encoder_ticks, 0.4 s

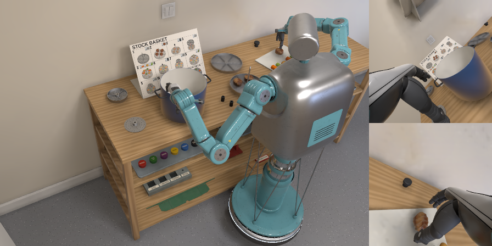R joints 107 53 -118 75 65 -52 68, 629 -442 937, 0 0 -100, 86 -51 0, 79, tips 15 0 125, 21 94 125, 4 93 125. L joints -13 44 81 122 90 -97 -18, 292 520 1092, 34 -6 -94, -92 16 -34, 96, tips 15 12 123, 21 -106 124, 4 -106 125. Torso joints 296. Base. Camera -748 1096 2128, 61 -37 -70, -50 -87 3
3266,2646,705,2907,2788,1455,2826,79,15,0,125,21,94,125,4,93,125,1906,2550,2967,3434,3075,946,1840,96,15,12,123,21,-106,124,4,-106,125,296,0,0,2048

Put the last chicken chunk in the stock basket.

3207,2634,713,2834,2791,1519,2789,79,15,0,125,21,94,125,4,93,125,1906,2550,2968,3435,3075,946,1841,96,15,12,123,21,-106,124,4,-106,125,296,0,0,2048
